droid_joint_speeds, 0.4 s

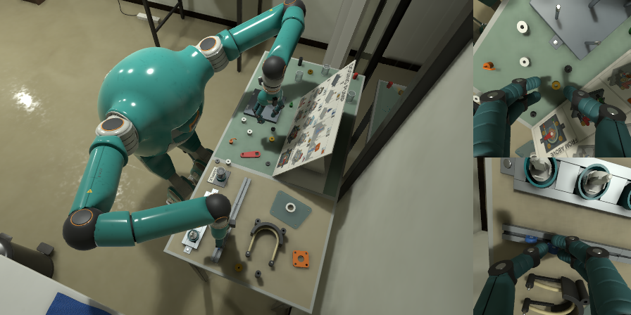R joints 132 81 -97 111 104 -78 -65, 497 -240 48, 0 0 -100, -51 86 0, 8, tips 0 -14 146, 12 7 146, -12 14 147. L joints 132 88 -80 135 -68 88 132, 375 204 112, 0 0 -100, 55 84 0, 30, tips 0 24 145, 12 -23 147, -12 -23 147. Torso joints 319. Base. Camera 690 -416 965, -30 41 -86, 81 59 0

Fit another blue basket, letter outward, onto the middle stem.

[0.21, 0.05, -0.04, 0.03, 0.13, -0.11, 1.47, 0.96, 0.000, 0.000, 0.000, 0.000, 0.003, -0.001, 0.000, 0.003, 0.000, 0.00, 0.00, 0.00, 0.00, 0.00, 0.00, 0.00, 0.76, 0.000, 0.000, 0.000, 0.000, 0.000, 0.000, 0.000, 0.000, 0.000, 0.001, 0.000, 0.000, 0.000]
